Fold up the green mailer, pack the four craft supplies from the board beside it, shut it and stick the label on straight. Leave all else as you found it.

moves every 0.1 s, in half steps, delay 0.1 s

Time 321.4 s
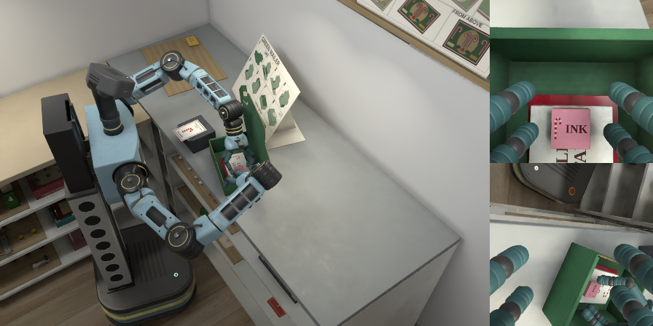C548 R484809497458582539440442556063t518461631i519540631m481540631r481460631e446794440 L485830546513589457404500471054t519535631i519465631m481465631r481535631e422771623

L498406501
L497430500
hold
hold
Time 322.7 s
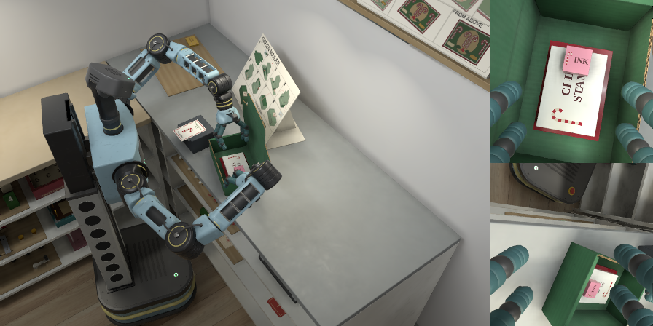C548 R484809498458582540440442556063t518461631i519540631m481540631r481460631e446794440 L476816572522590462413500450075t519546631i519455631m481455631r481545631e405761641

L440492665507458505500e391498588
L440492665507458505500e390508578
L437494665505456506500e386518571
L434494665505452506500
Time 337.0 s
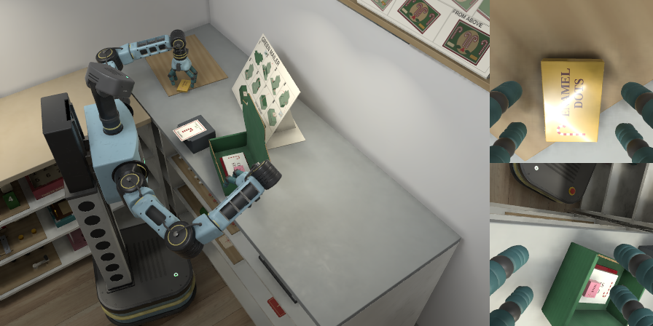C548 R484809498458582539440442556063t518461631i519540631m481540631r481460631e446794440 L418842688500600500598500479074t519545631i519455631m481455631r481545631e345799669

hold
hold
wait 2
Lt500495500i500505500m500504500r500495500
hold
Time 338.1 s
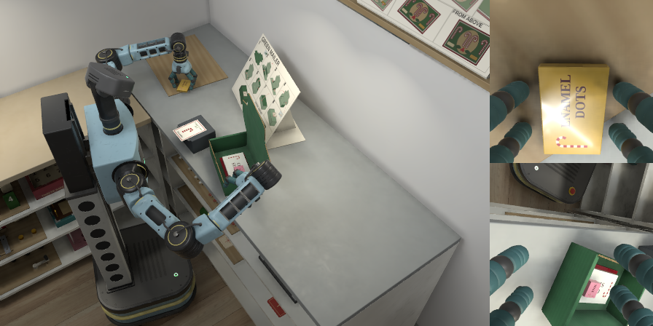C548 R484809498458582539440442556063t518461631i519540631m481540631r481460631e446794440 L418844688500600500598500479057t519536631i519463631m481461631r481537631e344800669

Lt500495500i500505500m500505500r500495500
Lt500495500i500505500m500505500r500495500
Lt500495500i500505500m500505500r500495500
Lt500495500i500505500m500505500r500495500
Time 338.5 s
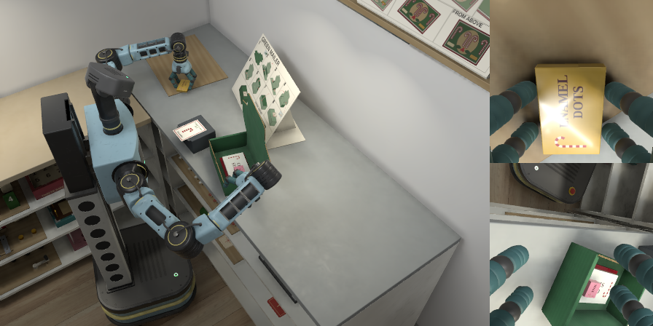C548 R484809498458582539440442556063t518461631i519540631m481540631r481460631e446794440 L418844688500600500598500479048t519531631i519467631m481466631r481532631e344800669

Lt500501500i500500499m500505500r500495500
Lt500499500i500502500m500502500r500498500
Lt500494498i500510498m500509498r500491498
Lt500488497i500518496m500517496r500484496
Lt500486496i500522494m500521494r500479494
L499488498t500487497i500522495m500521495
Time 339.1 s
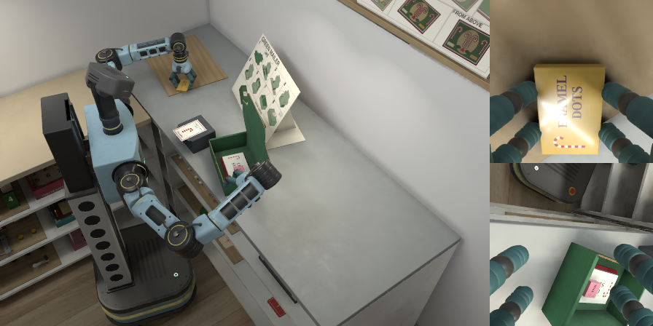C548 R484809498458582539440442556063t518461631i519540631m481540631r481460631e446794440 L418844688500600500598500479045t519529630i519468631m481469631r481530631e344800669

L499472498m500520495
L502444493500498500500
L510418484500496500500
L522396465500492500500
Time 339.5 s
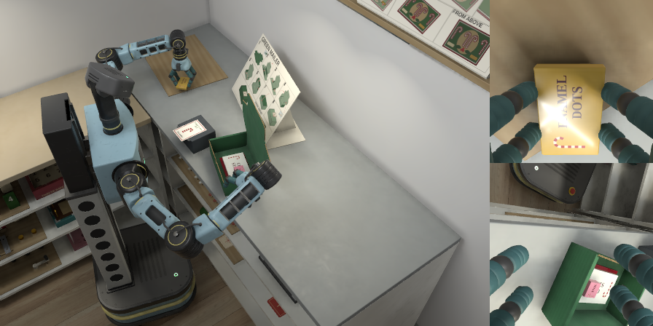C548 R484809498458582539440442556063t518461631i519540631m481540631r481460631e446794440 L418837687500600500598500480044t519529630i519468631m481469631r481529631e346798669

L538386440500488500500
L554400410498484501500
L568430384498478501500
L578462367498476501500e578448501
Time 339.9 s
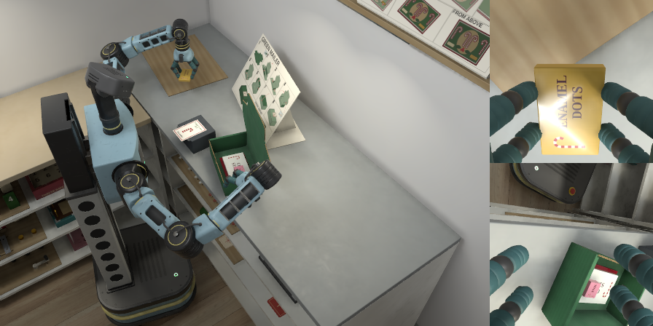C548 R484809498458582539440443556063t518461631i519540631m481540631r481460631e446794440 L427820675500600500599500488044t519529630i519468631m481469631r481529631e355791671

L583484358500474500500e581446495
L583492355500474500500
L581496353499474498500
L583496355497474500500
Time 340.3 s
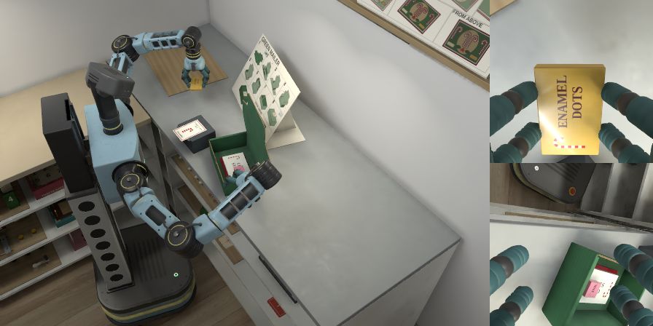C548 R484809497458582539440443556063t518461631i519540631m481540631r481460631e446794440 L441818651499600502600501503044t519529630i519468631m481469631r481529631e369782669

L583498355497474500500
L581498354499476498500e614452450
L580500352497478497500e612454439
L575502349497480497500
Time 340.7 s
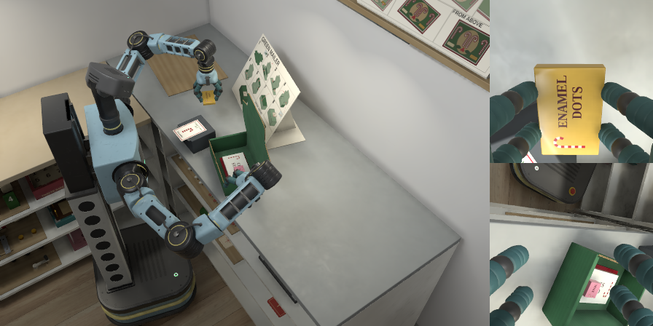C548 R484809497458582539440443556063t518461631i519540631m481540631r481460631e446794440 L455817627499600502598501517044t519529630i519468631m481469631r481529631e388774662

L568506347497484497500
L562508344499488498500
L557512343
L555512342497494497500
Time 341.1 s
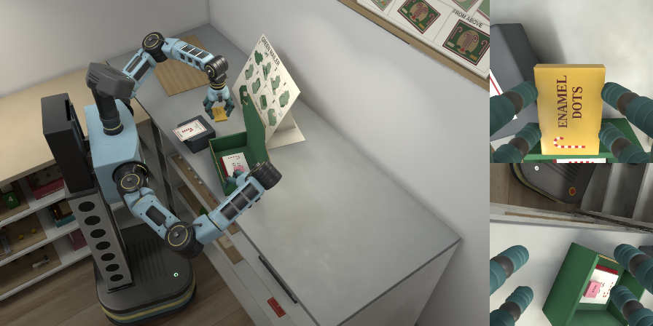C548 R484809497458582539440443556063t518461631i519540631m481540631r481460631e446794440 L466818601499600501597501525044t519529630i519468631m481469631r481529631e406770647

L552514342
L552514342497496497500e577498373
L551516340499496498500
L542512369
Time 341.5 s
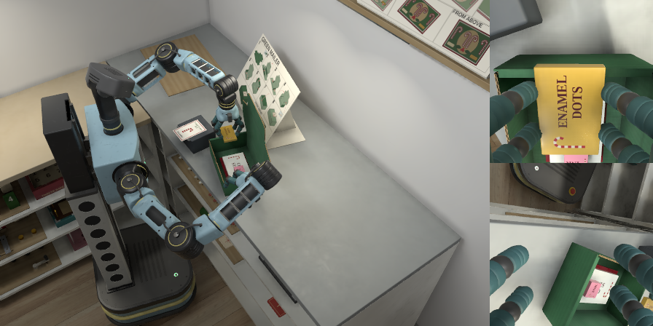C548 R484809497458582539440442556063t518461631i519540631m481540631r481460631e446794440 L475820575498600501596501527044t519529630i519468631m481469631r481529631e420769627

L524508418
hold
hold
hold
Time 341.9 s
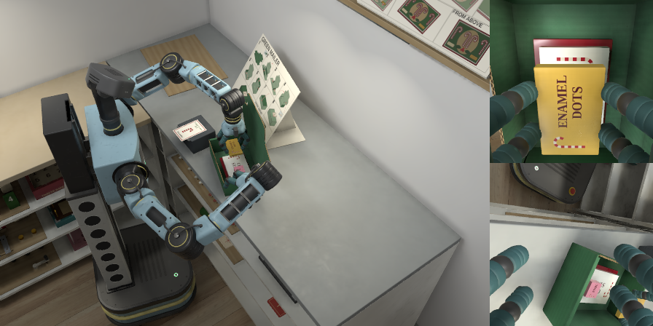C548 R484809497458582539440442556063t518461631i519540631m481540631r481460631e446794440 L479821564499600501596501528044t519529630i519468631m481469631r481529631e424770617

hold
L500500500499500498500
hold
L498512504
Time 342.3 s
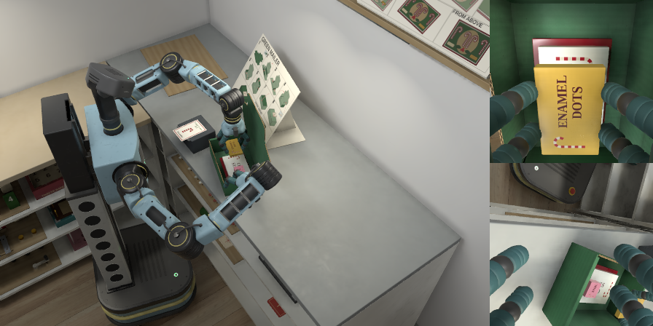C548 R484809497458582540440442556063t518461631i519540631m481540631r481460631e446794440 L479822564500600500596500528044t519529630i519468631m481469631r481529631e424770617

L498538507
L498564507
L500582506
L498580501
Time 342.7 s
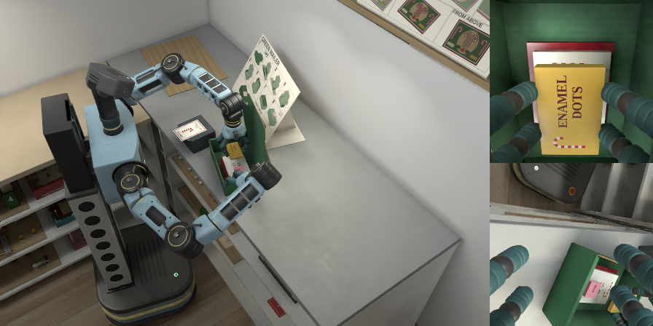C548 R484809497458582539440442556063t518461631i519540631m481540631r481460631e446794440 L479830565500600500596500528044t519529630i519468631m481469631r481529631e425774619

L498566501
L496544501
L497522503
hold
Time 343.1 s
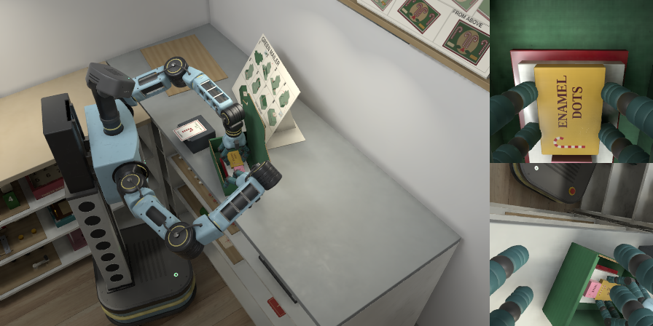C548 R484809497458582539440442556063t518461631i519540631m481540631r481460631e446794440 L479840565500600500596500528044t519529630i519468631m481469631r481529631e426777620

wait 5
L497498503
hold
hold
hold
Lt500491499i500516497m500515497r500485497
Lt500497499i500506499m500505499r500495499
Lt500501500i500499500m500499500r500501500
Lt500503500i500497500m500497500r500503500
Lt500505500i500495500m500495500r500505500
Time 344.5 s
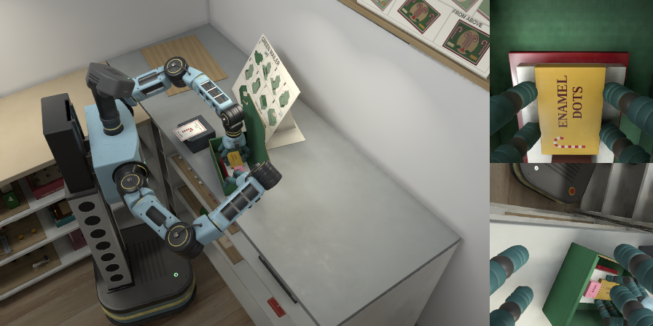C548 R484809497458582539440442556063t518461631i519540631m481540631r481460631e446794440 L479840565500600500596500528048t519531631i519467631m481467631r481531631e426777620

Lt500513500i500487500m500487500r500513500
Li500490500m500490500
Lt500508500i500494500m500493500r500508500
Lm500498500
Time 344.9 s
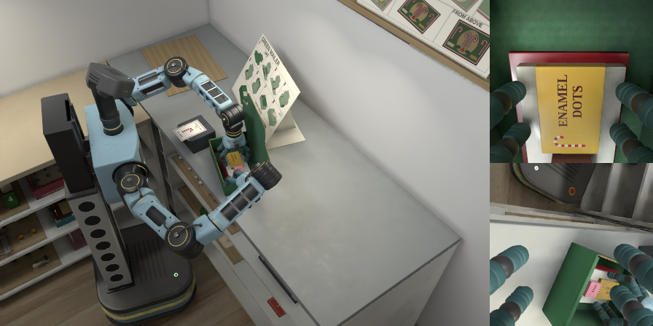C548 R484809497458582539440442556063t518461631i519540631m481540631r481460631e446794440 L479840565500600500596500528070t519543631i519457631m481457631r481542631e426777620

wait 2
L496498501
L496496501
hold
L498492501
L498482501
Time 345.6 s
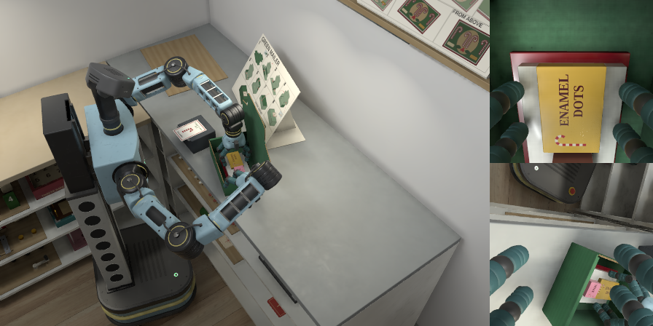C548 R484809497458582539440442556063t518461631i519540631m481540631r481460631e446794440 L479839565500600500596500528070t519543631i519457631m481457631r481543631e426777620

L498468501
L498450501
L498434501
L497410500
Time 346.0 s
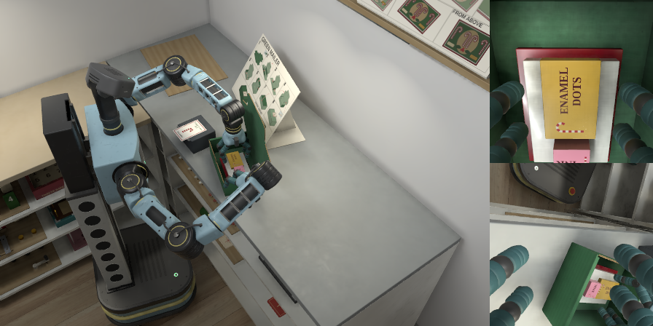C548 R484809497458582539440442556063t518461631i519540631m481540631r481460631e446794440 L479832566500600500596500528070t519543631i519457631m481457631r481543631e425774620

L497398500
L496420501
hold
hold
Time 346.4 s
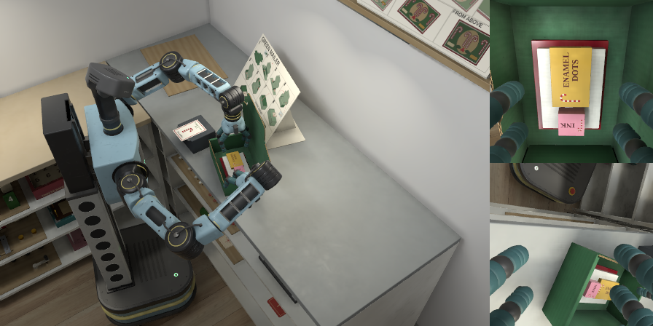C548 R484809497458582539440442556063t518461631i519540631m481540631r481460631e446794440 L479819565500600500596500528070t519543631i519457631m481457631r481543631e423770618

hold
hold
L497498500
R496496501 L497496500
R497488500e501490502 L498488501e500486494
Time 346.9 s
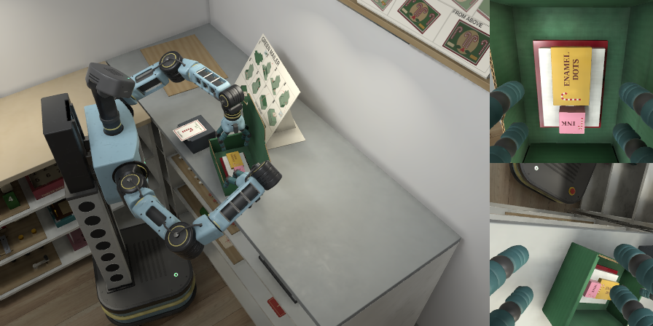C548 R484809497458582539440442556063t518461631i519540631m481540631r481460631e446794440 L479819565500600500596500528070t519543631i519457631m481457631r481543631e423770618

R498476501e501476502 L498476501e500474497
R498462501e501460502 L497462503e500460497
R497448503e503452503 L496448501e500454497
R496436501e504448505 L497438503e500448494
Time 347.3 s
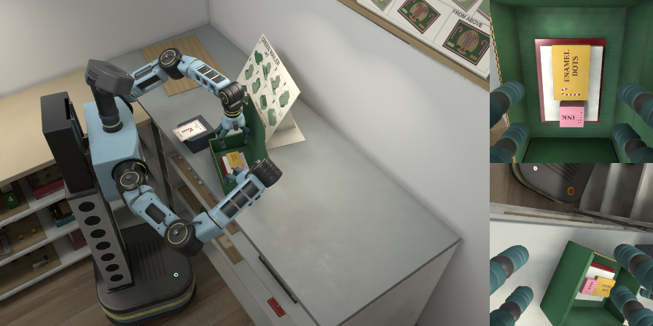C548 R484804497458582539440442556063t518461631i519540631m481540631r481460631e446789440 L479813565500600500596500528070t519543631i519457631m481457631r481543631e423764618

R496438501e504448505 L498438501e500448494
R498442501e503448503 L498442501e502450496
R498446501e503448503 L497446500e503450497
R498446501e501446502 L496446501e502448499
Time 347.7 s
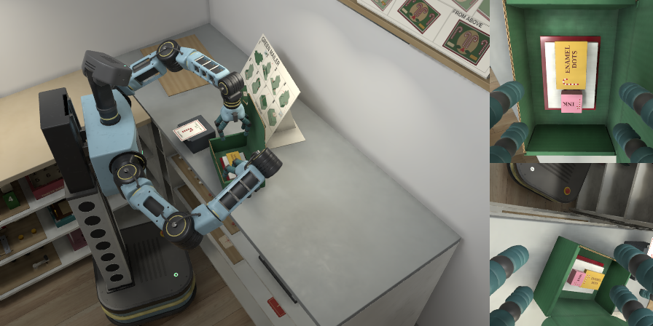C548 R484793497458582539440442556063t518461631i519540631m481540631r481460631e447780440 L479803565500600500596500528070t519543631i519457631m481457631r481543631e423755617

R496444501e501446502 L496446501e502448499
R496444501e501446502 L497444503e500448497
R497446503e503450503 L497446503e502450496
R498450501e503450503 L498450501e502452496
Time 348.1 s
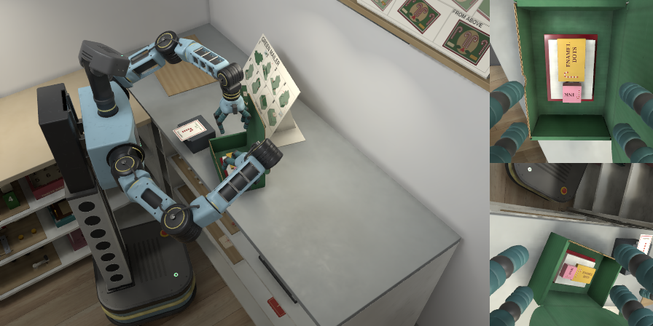C548 R484784497458582539440442556063t518461631i519540631m481540631r481460631e447771440 L479794565500600500596500528070t519543631i519457631m481457631r481543631e423746617

R498452501e501452502 L497454500e503454497
R496450501e501450502 L497452500e503452497
R496446501e501448502 L496446501e502450499
R496446501e501448502 L497446503e502448499
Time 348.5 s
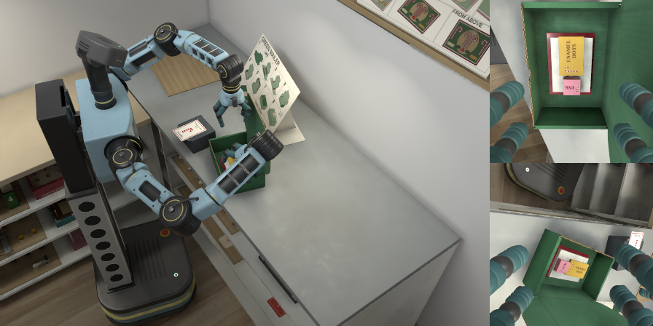C548 R484776497458582539440442556063t518461631i519540631m481540631r481460631e447762440 L479786565500600500596500528070t519543631i519457631m481457631r481543631e423737617

R497444503e503446503 L497444503e502446499
R497442503e503444503 L497444503e502446496
R498446501e503446503 L497446503e502450496
R497450500e501450502 L496450501e502454496
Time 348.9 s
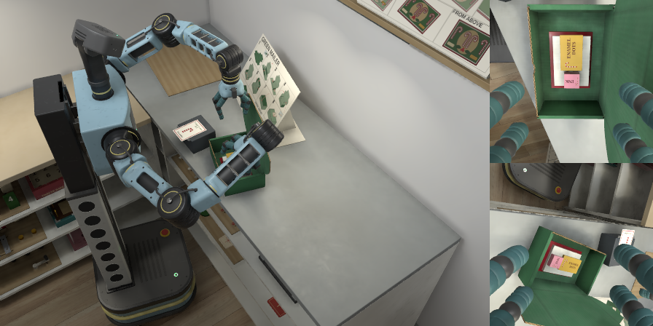C548 R484767497458582539440442556063t518461631i519540631m481540631r481460631e447753440 L479777565500600500596500528070t519543631i519457631m481457631r481543631e423728617

R496460501e500456500 L496460501e504458499
R496470501e499464498 L497472500e504466499
hold
hold
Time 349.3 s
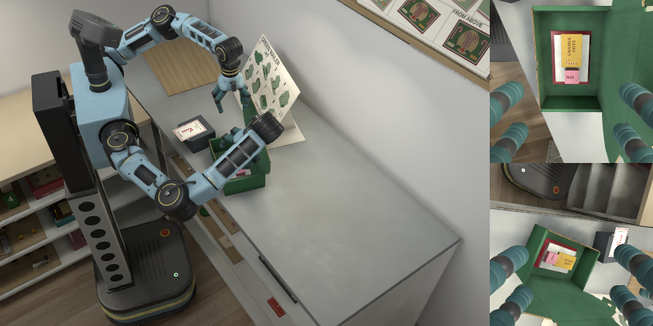C548 R484761497458582539440442556063t518461631i519540631m481540631r481460631e446747440 L479771565500600500596500528070t519543631i519457631m481457631r481543631e423722618

hold
L497496503
hold
hold
hold
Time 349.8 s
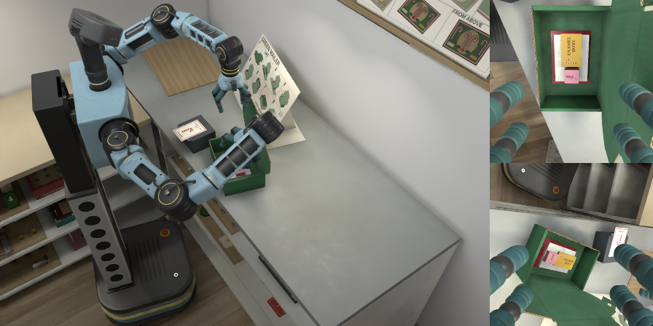C548 R484761497458582539440442556063t518461631i519540631m481540631r481460631e446747440 L479771565500600500596500528070t519543631i519457631m481457631r481543631e423722618

B495496499
B486486496
B474475492
B466468490
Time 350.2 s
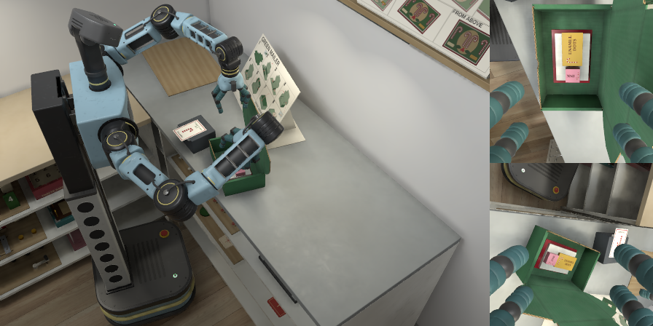C548 R482761494458582539441443556063t518461631i519540631m481540631r481460631e442747432 L478772562499600500596501528070t519543631i519457631m481457631r481543631e420721611

B465467489
B471472491
B482483494
hold
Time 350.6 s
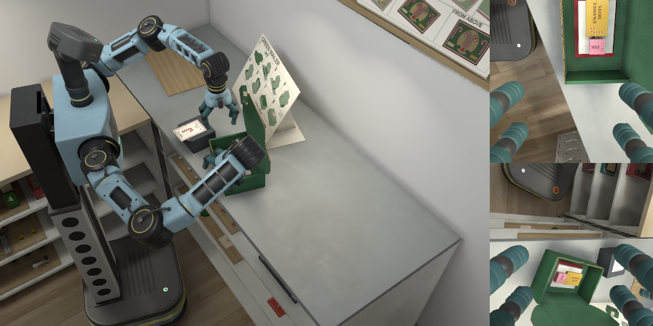C548 R470761471460582542442442557063t518461631i519540631m481540631r481460631e432747417 L468770539500600501597500525070t519543631i519457631m481457631r481543631e415722595

hold
hold
hold
hold
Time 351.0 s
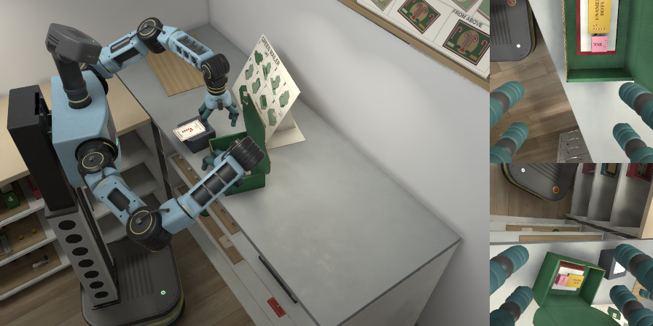C548 R472761474459582540442443558063t518461631i519540631m481540631r481460631e432747417 L469772543499600500597501525070t519543631i519457631m481457631r481543631e415722595

hold
hold
hold
E498500
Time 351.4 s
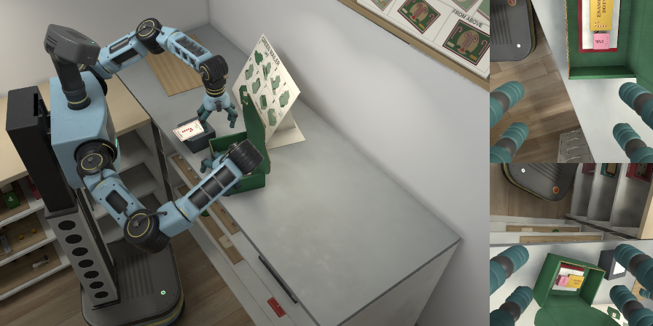C548 R471761472460582541442442558063t518461631i519540631m481540631r481460631e431747416 L468771540500600500597500525070t519543631i519457631m481457631r481543631e414722595

E481501
R494498497 L494498497 E452503
E422506
E407507
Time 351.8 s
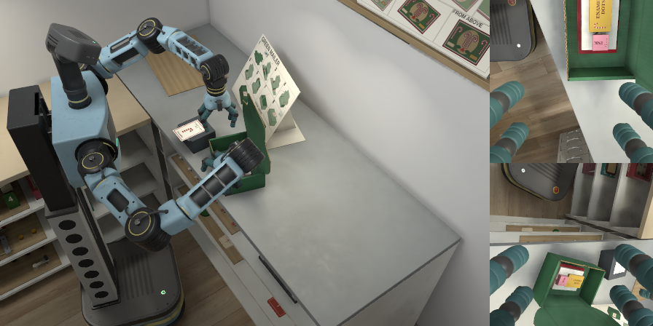C548 R471761472459582541442442558063t518461631i519540631m481540631r481460631e431747416 L469771541500600500597500525070t519543631i519457631m481457631r481543631e414722595

E414507
E441505
hold
hold
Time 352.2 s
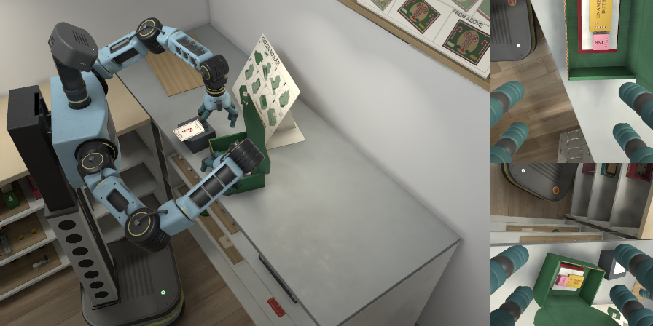C548 R471761472459582541442442558063t518461631i519540631m481540631r481460631e431747416 L469771541500600500597500525070t519543631i519457631m481457631r481543631e414722595

hold
hold
hold
hold
R522498549497484486500t500505500i500495500m500495500r500505500 L493518531495474502500
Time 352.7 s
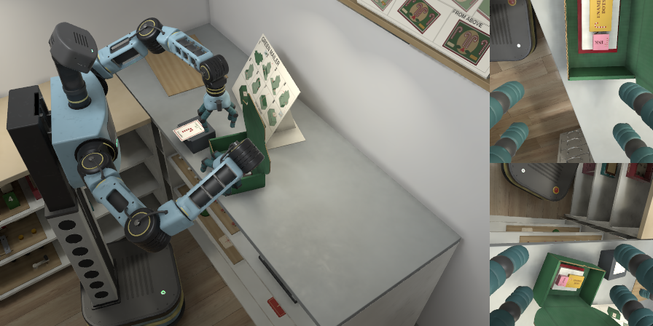C548 R471761472459582541442442558063t518461631i519540631m481540631r481460631e431747416 L469771541500600500597500525070t519543631i519457631m481457631r481543631e414722595

R546498594492466469500 L487536563489448507500
R565498635490454458500t500505500r500505500 L483552590484428509500
R569500652487450455500t500505500i500495500m500495500r500505500e581458614 L481558602481422510500
R570500650488450453500t500505500i500495500m500495500r500505500e567442619 L480558599481420510500
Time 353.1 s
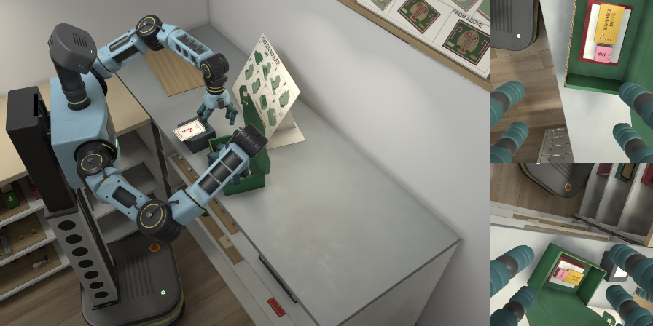C548 R479762486466589531425455548054t518465631i519535631m481535631r481465631e444743430 L467777550498600494586505551070t519543631i519457631m481457631r481543631e411724609

R568498643489448451500t500505500i500495500m500495500r500505500e554440625 L478558592483420511500
R568498639489450451500t500505500i500495500m500495500r500505500e543450631 L477564590483420511500
R566498642490450452500t500505500i500495500m500495500r500505500 L478572592483420511500
R559502650490450452500t500505500i500495500m500495500r500505500 L481586596484420509500
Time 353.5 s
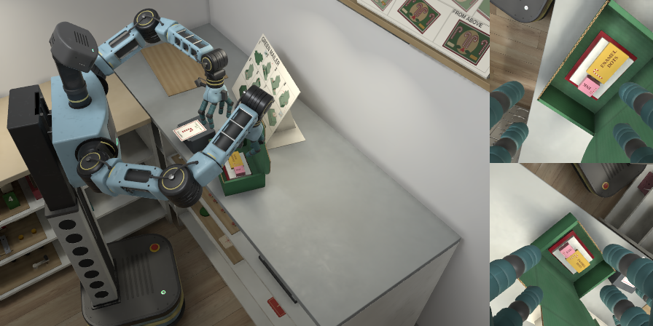C548 R491762510483597516405479524043t518471631i519530631m481530631r481470631e452734452 L464788566498598482553516583070t519543631i519457631m481457631r481543631e403729624

R549506655490450452500t500505500i500494500m500494500r500505500 L483598596484422509500
R531510657490452452500t500505500i500494500m500494500r500505500 L485612592484424509500
R516512658490454453500t500505500i500494500m500494500r500505500 L485618591484426509500
R503514657491454456500t500505500i500494500m500494500r500505500 L485622586486428510500e458552544
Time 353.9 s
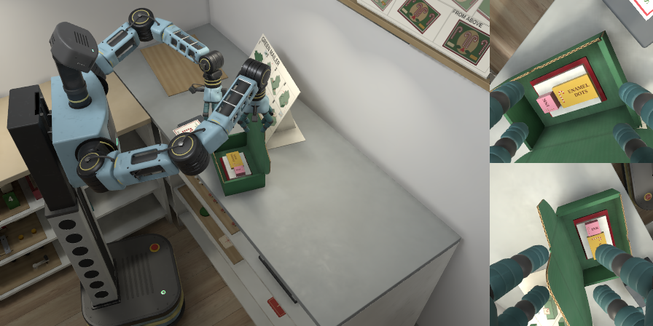C548 R500763535504600509400505496031t518477631i519524631m481524631r481475631e453731475 L462805581503596472510527596070t519543631i519457631m481457631r481543631e394737636

R497516651492458459500t500505500i500494500m500494500r500505500 L484618582486432508500e463550535
R494512607495470468500t500505500i500494500m500494500r500505500 L489584558492452505500e474534522
Rt500505500i500494500m500494500r500505500 L493544529495474502500e488518510
R497500514501494492500t500505500i500494500m500494500r500505500
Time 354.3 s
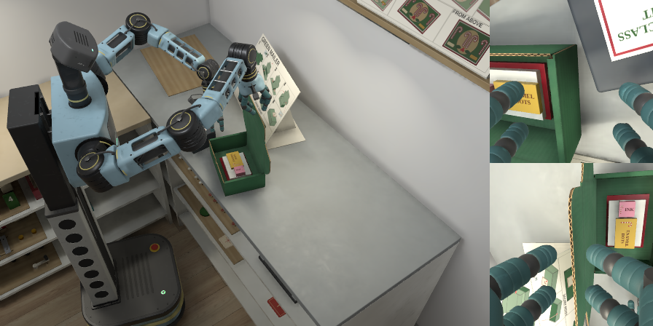C548 R501766559523597506407524474018t518483631i519517631m481517631r481481631e449730490 L460823594509594467475534591070t519543631i519457631m481457631r481543631e389744641

R500498496t500505500i500494500m500494500r500505500
Rt500505500i500494500m500494500r500505500
Rt500505500i500494500m500494500r500505500
Rt500505500i500494500m500494500r500505500
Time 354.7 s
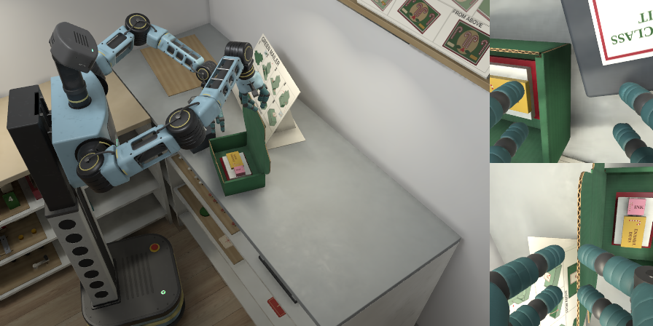C548 R501766559525597507407526472006t518489631i519511631m481511631r481486631e449730491 L460823594510594467473534590070t519543631i519457631m481457631r481543631e389744641

Rt500505500i500494500m500494500r500505500
Rt500505500r500505500
Rr500505500 L498498493
R498498495r500505500
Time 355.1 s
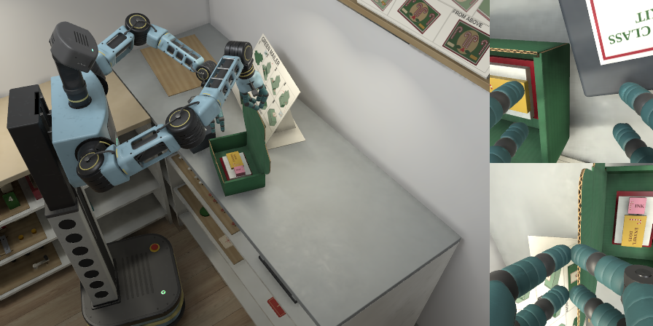C548 R501766559525597507407526472000t518494632i519507632m481505632r481491631e449730491 L460823595510594467473535590070t519543631i519457631m481457631r481543631e389744641

Rt500504498i500492497m500494497r500505498
Ri500493497m500494497 L499498497
hold
Rt500505498i500492496m500494497r500505497
hold
Rt500504499i500493497r500505498 L500496487498500499500t500487500i500512500m500512500r500488500
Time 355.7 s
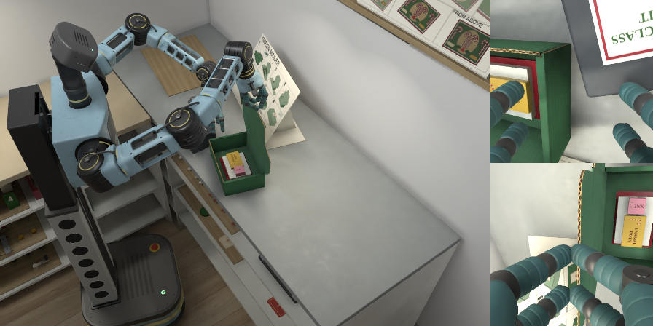C548 R501766559525597507407526472000t518494631i519506632m481505631r481492631e449730490 L460823594510594467473534590070t519543631i519457631m481457631r481543631e389744641

Rt500504498 L507492471496500499500
Ri500494497 L511486453493500497500t500487500i500512500m500512500r500488500
Rm500495498 L515484444491500496500t500495500i500505500m500505500r500495500
Rt500503498r500505498 L515482442489500496500t500497500i500505500m500505500r500496500
